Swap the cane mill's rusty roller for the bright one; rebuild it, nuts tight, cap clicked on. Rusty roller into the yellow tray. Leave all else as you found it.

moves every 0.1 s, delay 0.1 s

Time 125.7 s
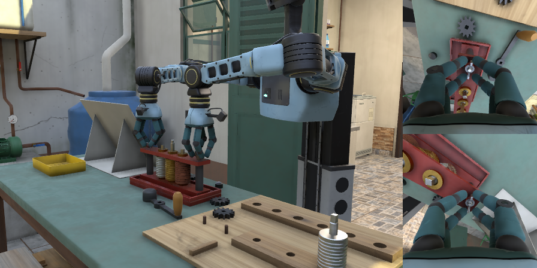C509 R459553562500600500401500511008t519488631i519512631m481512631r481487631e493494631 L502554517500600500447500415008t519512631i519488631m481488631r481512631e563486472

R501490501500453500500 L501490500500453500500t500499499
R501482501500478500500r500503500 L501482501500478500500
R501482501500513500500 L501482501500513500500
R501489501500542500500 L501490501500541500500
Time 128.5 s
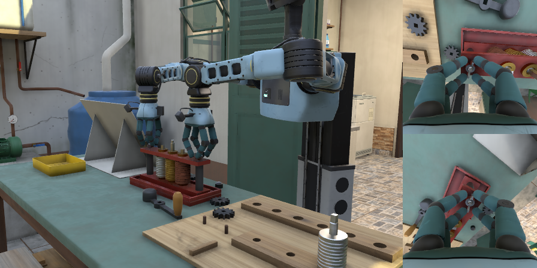C509 R459553562500600500520500598009t519488631i519514631m481512631r481487631e493492631 L502553517500600500420500560010t519514632i519488631m481487631r481512631e563489471

R501500501500433500500i500497500 L501500501500433500500
R501500501499433500500i500497499 L501499501500433500500
R501499501499433500500 L501499501500433500500t500497499m500502499
R501499501500432500500i500497499r500503499 L501499501500432499500
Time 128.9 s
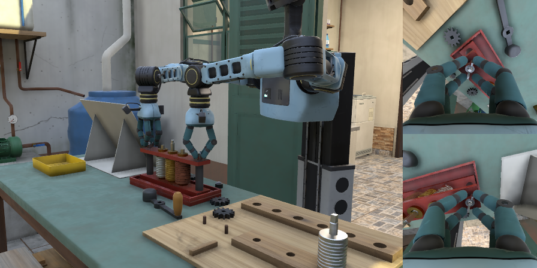C509 R459553562500600500441500581009t519488631i519513632m481512631r481487632e493493631 L502553517499600500402500482009t519513631i519488631m481487631r481512631e563488471

R501499501500432500500i500497499 L501499501500432499500m500503499
R501500501500432500500 L501499501500432500500
R501500501500432500500i500496499 L501499501500432500500e499497501
R501499501499435501500 L501499501500435500500
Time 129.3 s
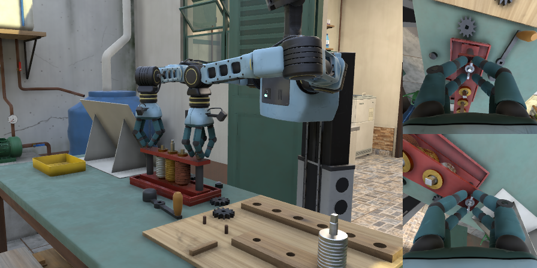C509 R459553562500600500401500511008t519488631i519513631m481512631r481487632e493494631 L502553517500600500447500415008t519512631i519488631m481487631r481512631e563488471

R501499501499453500500i500497499 L501499501500453500500
Rr500503498 Lm500503499
R501500501500492500500
L501500500500499500500
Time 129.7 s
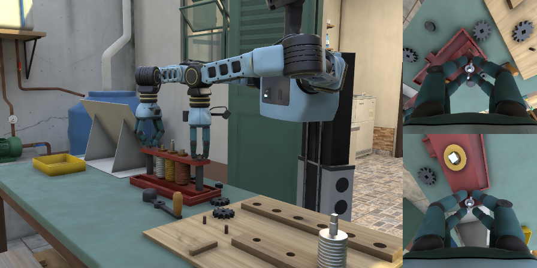C509 R459553562500600500413500452007t519488631i519511631m481512631r481488631e493495631 L502553517500600500506500400007t519512631i519488631m481487631r481512631e563487472

Rr500503499 Lt500499500
Lm500503499
Ri500499499
R501496501 L501496501
R501487501 L501487501
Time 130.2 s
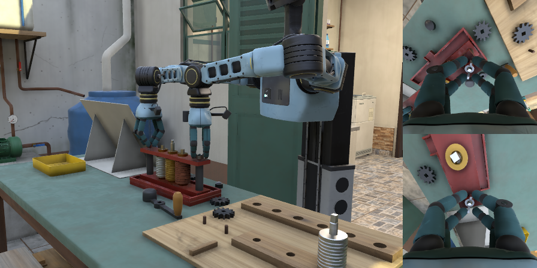C509 R459553562500600500413500450007t519488631i519511631m481512631r481488631e493495631 L502553517500600500507500400007t519511631i519488631m481487631r481512631e563487472

R501481501500507500500 L501481501500507500500m500504499
R502484501500528500500e501490498 L501484501500527500500
R502492501500549500500i500501501r500501500e501492498 L501492501500548500500t500501500m500501500
R501498501500562500500r500499501 L501498501500562500500m500498500
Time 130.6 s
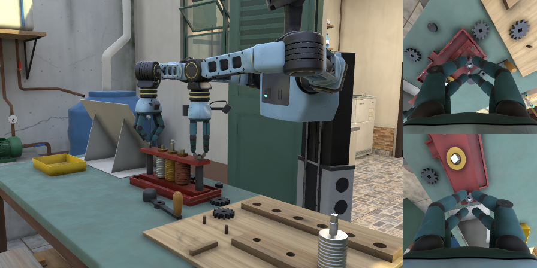C509 R459549562500600500408500460006t519488631i519511630m481512631r481490630e493492631 L502549517500600500496500400007t519511631i519488631m481490631r481512631e563485472

R500499501500566500500r500498501 L500499501500567500500e498501501
R501500501500567500500 L500499501500568500500
R501499501500568500500 L501499501500567501500
R502499501500568500500 L501500501500567501500
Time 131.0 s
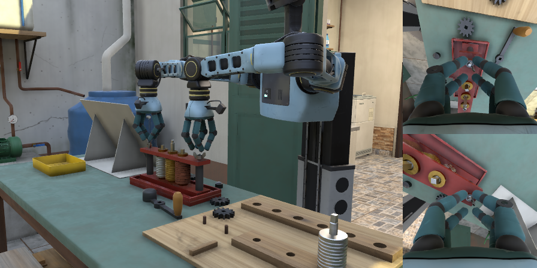C509 R459548562500600500407500536007t519488631i519512631m481512631r481489631e493491631 L502548517500600500427501432008t519512631i519488631m481489631r481512631e563486472

R501499501500568500500 L502500500500567501500e498502501
R501499501500567500500 L501500501499568500500
R501499501500567500500 L501499501499568500500
R501500501500567500500 L501499501500568500500
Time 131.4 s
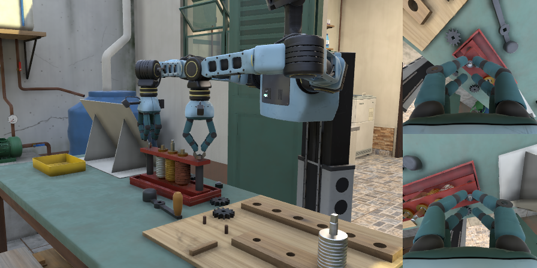C509 R459548562500600500464500593007t519488631i519512631m481512631r481488631e493490631 L502548517500600500400500508008t519512631i519488631m481488631r481512631e563487471

R501500501500568500500 L501499501500567500500
R501499501500568500500 L501500501500567500500e498502501
R501499501500568500500 L501500501500567500500
R501499501500567500500 L501499501500568500500
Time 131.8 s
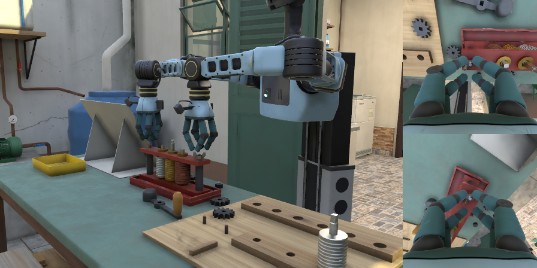C509 R459548562500600500545500589007t519488631i519512631m481512631r481488631e494489631 L502548517500600500438500579008t519512631i519488631m481488631r481512631e563488471

R501502501500560500500 L501502501500561500500
R502511501500540500500 L501511500500540500500
R502518501500512500500 L501517500500512500500
R501515501500478500500e500505498 L501514501500477500500e500502500
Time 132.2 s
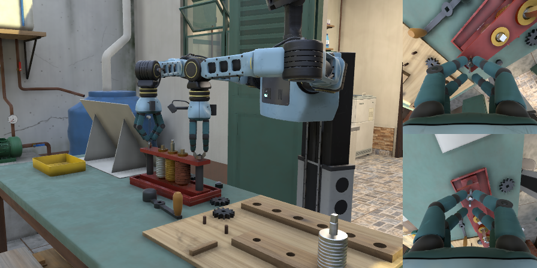C509 R459549562500600500593500538007t519488631i519512631m481512631r481488631e494489631 L502549517500600500507500600008t519512631i519488631m481488631r481512631e563489471

R501507501500452500500 L501507501500452501500
R501500502500437500500 L501501501500437501500
R501499502499433500500 L501500501500433500500
R501500501499433500500 L501500501500432500500
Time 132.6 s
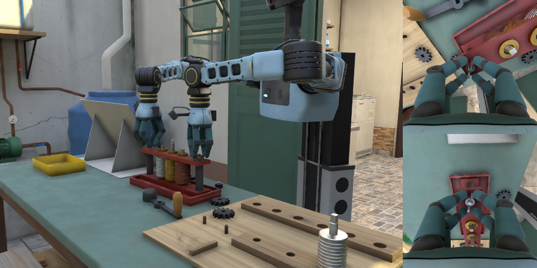C509 R459553562500600500568500573009t519488631i519513632m481512631r481487631e493491630 L502553517500600500464500593009t519513631i519488631m481488631r481512631e563490471

R501500501500433500500 L501500501500433500500m500500501e499497501
R501500501500432501500i500498499 L501499500500433500500t500498499
R501499501500432501500r500502499 L501499500500433500500
R501499501499432500500i500497499 L501499500500432500500m500501500
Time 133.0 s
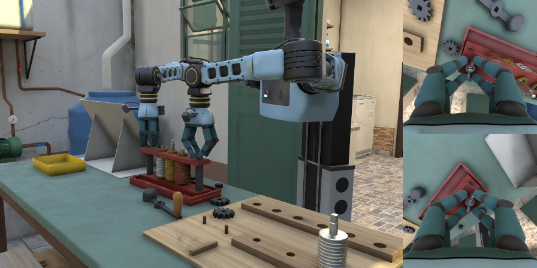C509 R459553562500600500493500600009t519488631i519513632m481512631r481487632e493492631 L502553517500600500407500537009t519513631i519488631m481487631r481512631e563489471

R501499500500432500500 L501500501500432500500
R501500500500433500500i500497499r500502499 L501500501500432500500t500497499m500502499e499496501
R501500501500433501500 L501500501500432500500
R501500501499433500500r500502499 L501499500500433500500
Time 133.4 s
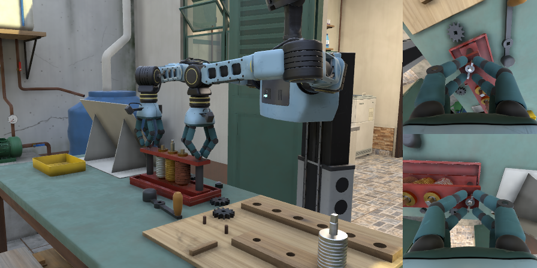C509 R459553562500600500421500562009t519488631i519513631m481512631r481487631e493493631 L502553517500600500410500456008t519513631i519488631m481487632r481512631e563489471

R501499501500432500500i500497498 L501499501500433500500t500498500m500502499
R501499501500432500500i500497498r500503500 L501499501500432500500
R501496501500439500500i500497499 L501496501500439500500m500503499
R501488501500460500500 L501488501500460500500
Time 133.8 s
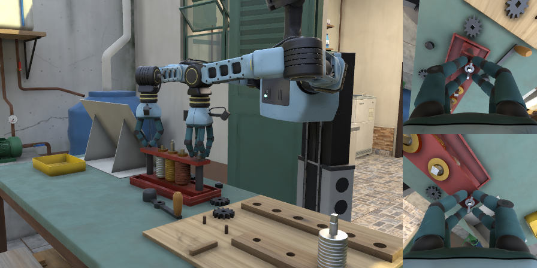C509 R459553562500600500401500484008t519488631i519513631m481512631r481487631e493494631 L502553517500600500472500404007t519512631i519488631m481487631r481512631e563488471

R501481501500488500500i500497499 L501481501500488500500
R501484501500522500500i500497499r500503499 L501484501500522500500t500499500e500493501
R501492501500548500500i500499500r500501499 L501492501500548500500t500501500e499497501
R501498501500563500500i500501501r500499500 L501498501500563500500m500499500e498501501
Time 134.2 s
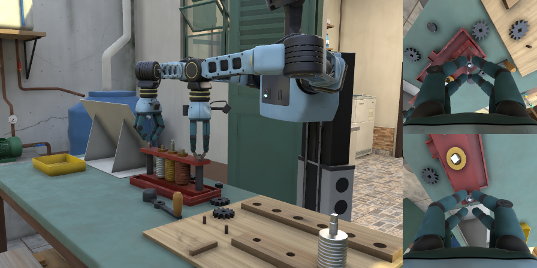C509 R459548562500600500406500467006t519488631i519510630m481512631r481490631e493492631 L502548517500600500489500401006t519510631i519488631m481489631r481512631e563486471

R501499501500567500500i500502501 L501500500500567500500
R501499501500567500500e501495498 L501499500500567500500
R501499501500567500500r500499500 L501499501500567500500
R501499501500568500500 L501499501499567500500
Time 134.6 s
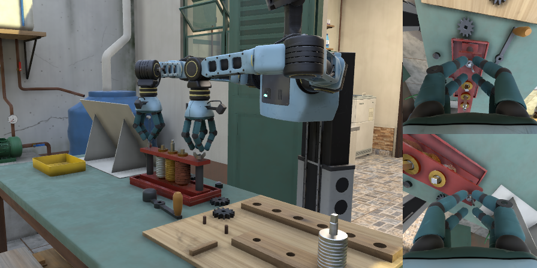C509 R459548562500600500407500536007t519488631i519511631m481512631r481489631e493491631 L502548517500600500427500432008t519512631i519488631m481488631r481512631e564487471

R501499501500568500500 L501500501499568500500e498501501
R501500501500568500500 L501500501500568500500
R501500501500567500500 L501499501500568500500
R501499501500567500500 L501499501500567500500
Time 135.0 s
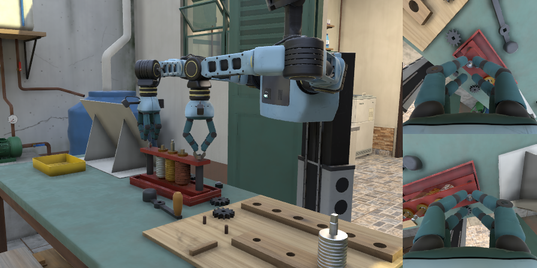C509 R459548562500600500464500593007t519488631i519512631m481512631r481488631e494489631 L502548517500600500400500508008t519512631i519488631m481488631r481512631e563488471

R502499501500567500500 L501499501500567501500e498501501
R502499501500567500500 L501500501500567500500
R501500501500568500500 L501499501500568500500
R501500501500568500500 L501500501500568500500
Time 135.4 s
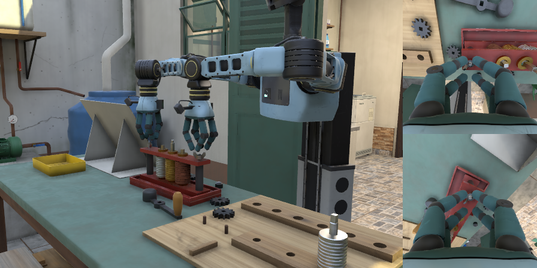C509 R459548562500600500544500590007t519488631i519512631m481512631r481488631e494488631 L502548517500600500438500579008t519512631i519488631m481488631r481512631e563489471

R501502501500561500500 L501502501500561500500
R501511501500540500500 L501511501500540500500
R501517501500512500500 L501517501500512500500
R501514501500477500500 L501514501500477500500e498503501
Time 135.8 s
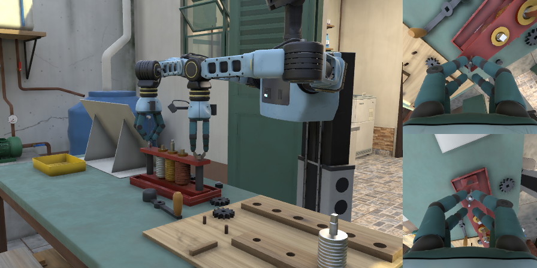C509 R459550562500600500594500535007t519488631i519512631m481512631r481488631e494489631 L502550517500600500509500600008t519512631i519488631m481488631r481512631e563491471

R501507501500452500500 L501507501500452501500e499498501
R501501501500437500500 L500501501500437501500
R501500501500433500500 L501500500500433500500
R501500501500432500500 L501500500500432500500
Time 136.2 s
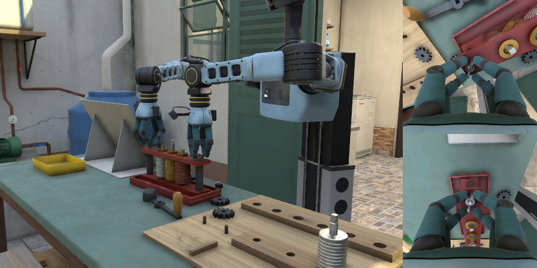C509 R459553562500600500569500573009t519488631i519513631m481512631r481487631e493491630 L502553517500600500464500593009t519513631i519488631m481487631r481512631e563491471

R501500501500432501500e500499499 L501500500500432500500m500501500
R501500501499433501500i500498499 L501500500500433500500
R501499501499433500500i500497499 L501499500500433500500t500498499
R501499501500433500500r500502500 L501499501500433500500e499496501
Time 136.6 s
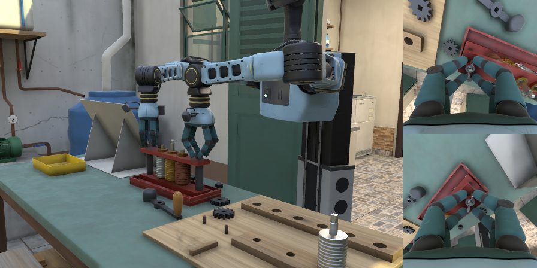C509 R459553562500600500492500600009t519488631i519514631m481512631r481487631e493491631 L502553517500600500407500536009t519513631i519488631m481487631r481512631e563491471

R501500501500432500500 L501499501500432500500
R501500501500432501500i500496499 L501499501500432500500m500502500
R501500501500432500500 L501500501500432500500t500498500
R501499501500432500500r500502499 L501500501500432500500
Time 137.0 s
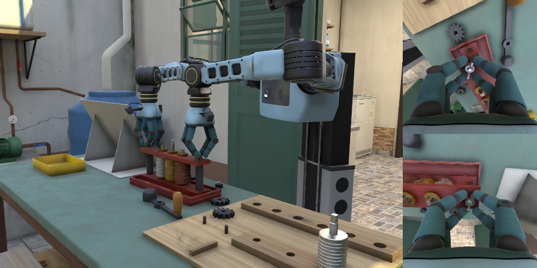C509 R459553562500600500421500562009t519488631i519513631m481512631r481487632e493492631 L502553517500600500410500456009t519513631i519488631m481487631r481512631e563490471

R501499500500433500500 L501500501500433500500
R501499501500433500500r500502499 L501499501500433500500t500498499e499496501
R501500501500439500500 L501499500500439500500
R501500501500460500500i500497499 L501500500500460500500m500503499
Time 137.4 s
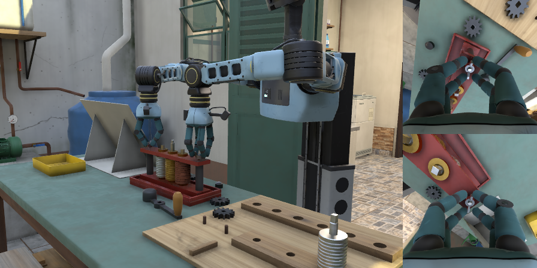C509 R459553562500600500401500484008t519488631i519512631m481512631r481487631e493493631 L502553517500600500472500404008t519512631i519488631m481487632r481512631e563490471

R501500501499481500500 L501500500500481500500
Ri500497499
Rr500502499
Lm500503498
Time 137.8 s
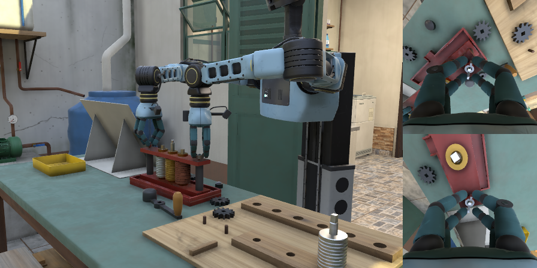C509 R459553562500600500413500451007t519488631i519512631m481512631r481488631e493493631 L502553517500600500507500400007t519511631i519488631m481487632r481512631e563489471

R501496501 L501496501t500499500
R501487501 L501487501
R501481501500507500500r500502500 L501481501500507500500
R502484501500527500500 L501484501500527500500t499500500m500503499
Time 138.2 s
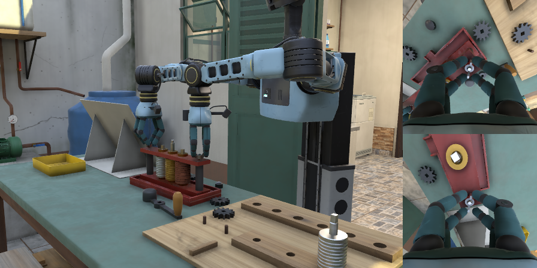C509 R459552562500600500413500451007t519488631i519511631m481512631r481488631e493493631 L502552517500600500507500400007t519511631i519488631m481488631r481512631e563488471

R502492501500549500500i500501500r500501500 L501492501500549500500t500501500m500501500
R501497501500562500500r500499500 L500498501500562500500m500499501
R500499501500567500500i500502501 L500500501500566500500m500498501
R500500501500567500500e501496496 L501500501500567500500e497502501
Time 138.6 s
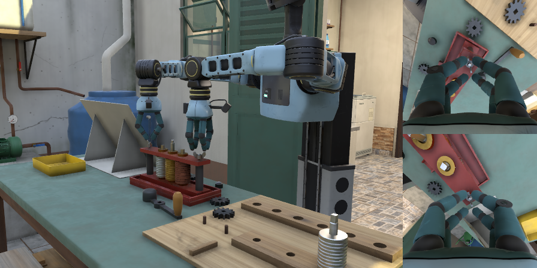C509 R459548562500600500400500496006t519488631i519510630m481512631r481489631e493491631 L502548517500600500460500408007t518511631i519488631m481490630r481512631e563488471

R501500501500567500500 L501499501500568500500
R502499501500567500500 L502499501500568500500
R502499501500568500500 L501499501500568501500
R501499501500568500500 L501499501500567501500e500500500
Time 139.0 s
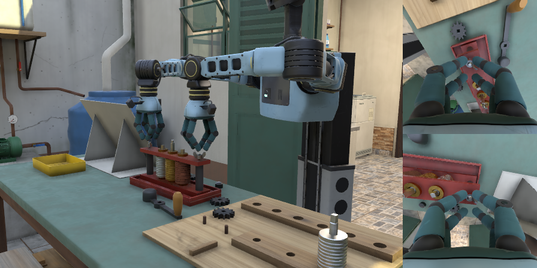C509 R459548562500600500429500571007t519488631i519512631m481512631r481488631e493489631 L502548517500600500405501467008t519512631i519488631m481488631r481512631e563489471

R501500501500568500500 L501500501500567501500
R501499501500567500500 L501500501499567500500
R501499501500567500500 L501499501499568500500
R501499501500567500500 L501499501500568500500
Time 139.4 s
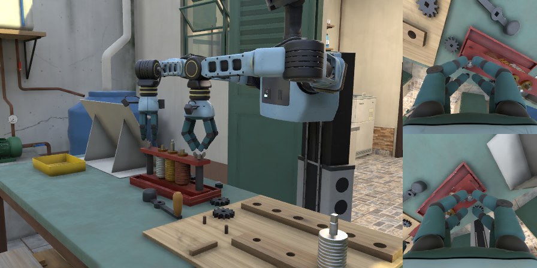C509 R459548562500600500505500600007t519488631i519512631m481512631r481488631e494489631 L502548517500600500412500547008t519512631i519488631m481488631r481512631e563489471

R501500501500568500500e501495496 L501499501500568500500
R501500501500568500500 L501499500500567500500
R501502501499561500500 L501502500500560500500
R501511501499540500500 L501512501500540500500e498503501
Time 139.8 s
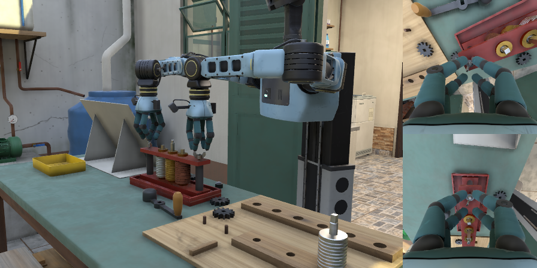C509 R459548562500600500577500564007t519488631i519512631m481512631r481488631e494487630 L502548517500600500476500597008t519512631i519488631m481488631r481512631e563490471

R501517501500512500500 L501518501500512500500
R501515501500477500500 L501514501500478500500
R501507501500452500500 L501506501500452500500
R501501501500437500500 L501501501500437501500
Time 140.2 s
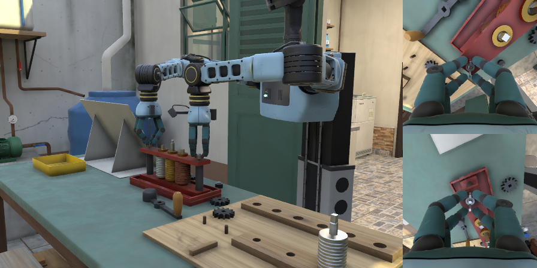C509 R459553562500600500590500543007t519488631i519512631m481512631r481488631e494489630 L502553517500600500500500600008t519512631i519488631m481488631r481512631e563492471

R502499501500433500500 L501500501500433501500
R501499501500432500500 L501500500500432500500t500499500
R501500501500433501500i500498499r500501500 L501500500500432500500e499496501
R501500501500433501500 L501500500500432500500
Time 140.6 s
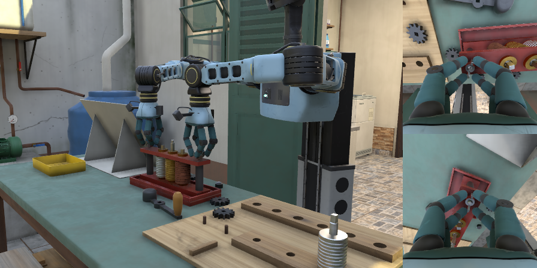C509 R459553562501600500533500594009t519488631i519513632m481512631r481487631e493491630 L502553517500600500429500571009t519513631i519488631m481487631r481512631e563492471

R501500501500433500500 L501499501500433500500
R501499501500432500500 L501499501500433500500m500501500
R501499501499432500500i500497499r500502500 L501499501500433500500t500498499
R501499501499432500500 L501500501500432500500t500497499
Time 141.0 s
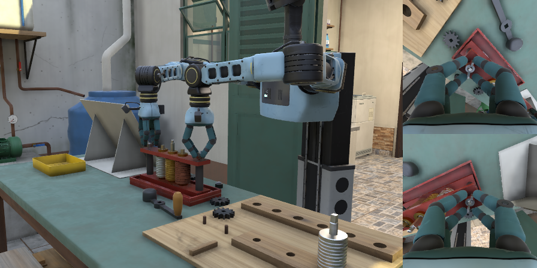C509 R459553562500600500453500588009t519488631i519513632m481512631r481487631e493492631 L502553517500600500400500496009t519513631i519488631m481487631r481512631e563491471

R501500501500432500500i500497498 L501500501500432500500m500502499e497498502
R501500501500433500500r500502499 L501499500500432500500
R501500501500433500500i500497498r500503499 L501499500500433500500m500503499
R501499501500433500500i500497499 L501499501500433500500
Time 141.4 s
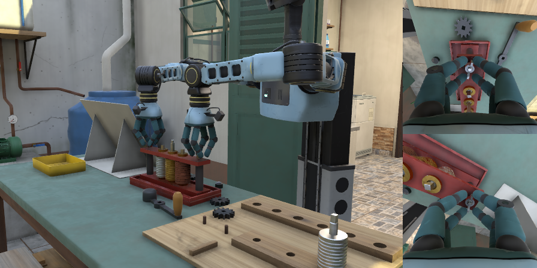C509 R459553562500600500403500525008t519488631i519513631m481512631r481487632e493493631 L502553517500600500436500423008t519512631i519488631m481487631r481512631e563491471

R501496501500439500500i500497499 L501497501500439500500
R501487501499460500500 L501488501500460500500
R501481501499488500500i500497500r500503499 L501481501500488500500e500491501
R501484501500522500500 L501483501500522500500m500504499e500492501
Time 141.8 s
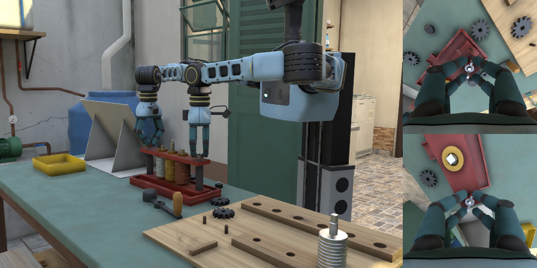C509 R459552562500600500411500455008t519488631i519512630m481512631r481487632e493493631 L502552517500600500502500400008t519512631i519488631m481487631r481512631e563491471

R502492501500548500500i500500501r500501499e501492497 L501491501500548500500m500502499e499496501
R501498501500562500500i500502501r500499500 L501498500500562500500t500501500m500499500
R501499501500567500500 L500500500500567500500
R501499501500567500500 L501500501500567500500
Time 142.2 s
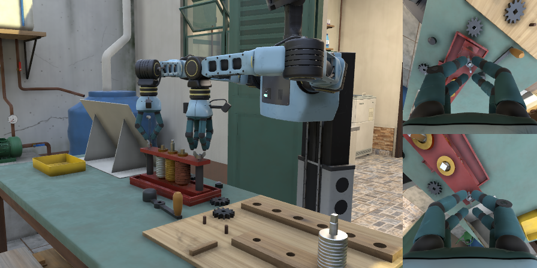C509 R459548562500600500400500506006t519488631i519511631m481512631r481489631e493490631 L502548517500600500451500413007t519511631i519488631m481489631r481512631e563489471

R501499501500568500500 L501499502500568500500
R501500501500567500500 L501499501500568500500
R501500501500567500500 L501499501500568500500e497500502
R501500501500567500500 L501500501500567500500
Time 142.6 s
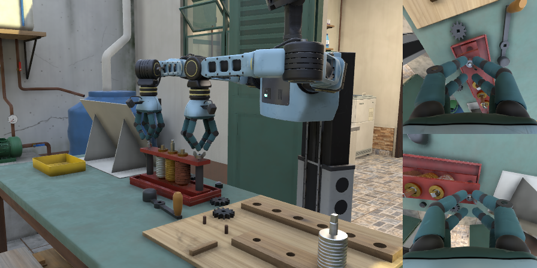C509 R459548562500600500430500571007t519488631i519512631m481512631r481489631e494489631 L502548517500600500405500467008t519512631i519488631m481488631r481512631e563490471

R501499501500568500500 L501500501500567500500
R501499501500568500500 L501499501500567501500
R501499501500568500500 L501499501500568501500
R501499501500567500500e501495496 L501499501500568501500
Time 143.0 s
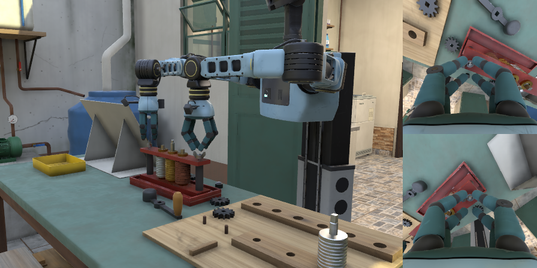C509 R459548562500600500505500600007t519488631i519512631m481512631r481489631e494488631 L502548517500600500412500547008t519512631i519488631m481488631r481512631e563491471

R502499501500567500500 L501500500500567500500e500500500
R502499501500567500500 L501499501500567500500
R502503501500561500500 L501502501500560500500
R501511501500540500500 L501511501500540500500
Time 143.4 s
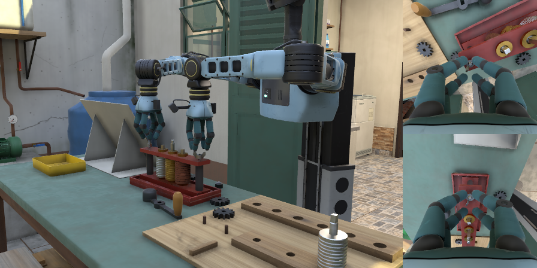C509 R459548562500600500577500564007t519488631i519512631m481512631r481489631e494487631 L502548517500600500475500597008t519512631i519488631m481488631r481512631e563491471

R501517501500512500500 L501517501500512500500
R500514501500478500500 L501514500500478500500
R501507501500452500500 L501507501500452501500
R501501501500437500500 L501501501499438501500e500498500
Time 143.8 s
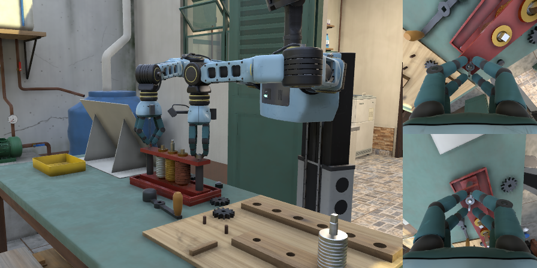C509 R459553562500600500587500550008t519488631i519513632m481512631r481488631e494489630 L502552517500600500492500600008t519513631i519488631m481488631r481512631e563493471

R501500501500433500500 L501500501500433500500t500499500
R501500501500433500500 L501500500500432500500
R501500501500433500500i500498499 L501500500500432500500
R501500501499432500500 L501500500500433500500m500501500
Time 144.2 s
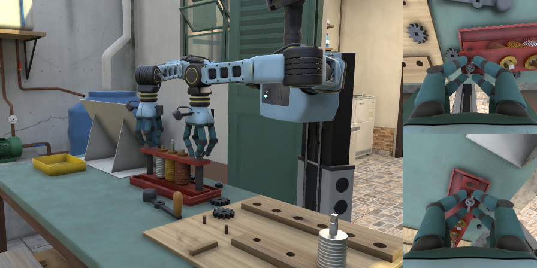C509 R459553562500600500533500594009t519488631i519513632m481512631r481487631e494490630 L502553517500600500429500571009t519513631i519488631m481487631r481512631e563493471

R501500501499432500500i500497499 L501499501500433500500t500498500e497497502
R501500501499432500500 L501499501500432500500
R501500501500433501500i500497499 L501499501500432500500
R501500501500433501500 L501500501500432500500t500497499
